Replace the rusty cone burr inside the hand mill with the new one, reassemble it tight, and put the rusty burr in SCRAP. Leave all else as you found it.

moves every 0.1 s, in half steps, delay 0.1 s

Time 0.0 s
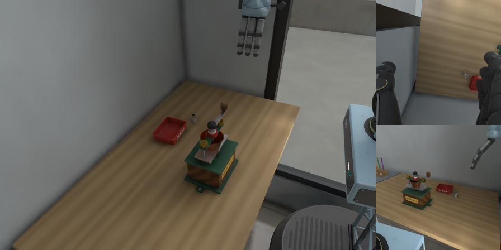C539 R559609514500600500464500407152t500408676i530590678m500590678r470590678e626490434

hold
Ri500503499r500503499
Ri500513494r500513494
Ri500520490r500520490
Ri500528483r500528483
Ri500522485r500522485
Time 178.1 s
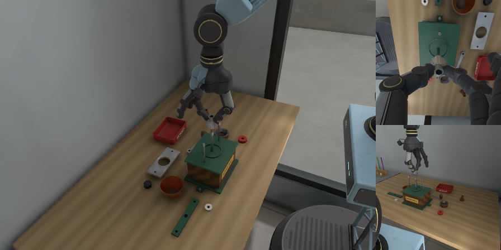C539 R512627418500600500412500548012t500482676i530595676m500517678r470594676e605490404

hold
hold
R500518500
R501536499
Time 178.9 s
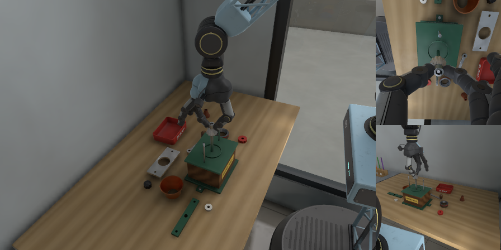C539 R512637418500600500412500548012t500482676i530595676m500517678r470594676e600492405

R500560500
R500564500
R501564501
R500558500
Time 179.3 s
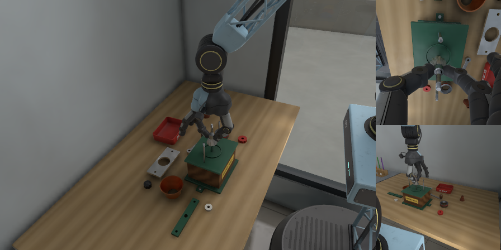C539 R512648417500600500412500548012t500482676i530595676m500517678r470594676e591495406

R500544500
R500528500
R501512501
R500504500
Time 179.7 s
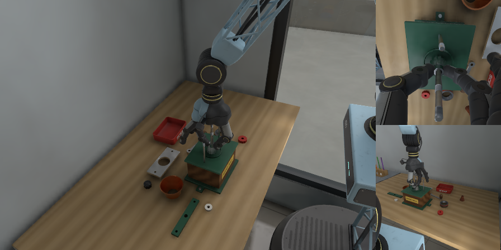C539 R512655417500600500412500548012t500482676i530595676m500517678r470594676e586498406

hold
R500500500
hold
Rt500504499m500494498
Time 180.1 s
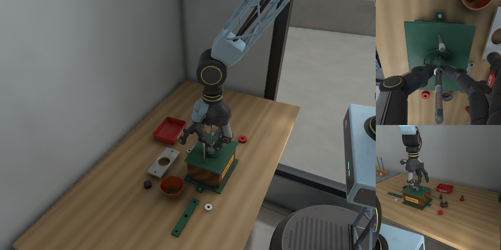C539 R512655417499600500412499548012t500482676i530595676m500517678r470594676e586497406

Rt500499500m500499500
Rm500501500
hold
Rt500500499m500501500
Rt500499500i500502499m500501500r500502499
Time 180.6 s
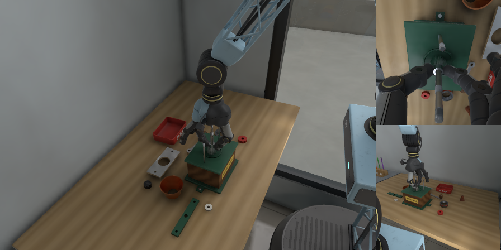C539 R512655417499600500412499548016t500480676i530595676m500519678r470594676e586497406

R500488500t500494500i500504498m500505500r500504498
R500464500t500490500i500515492m500510500r500514493
R500442500t500488500i500517491m500511500r500522488
R503430500t500488500i500516490m500511500r500520488
R500428500t500489500i500515489m500511500r500514490
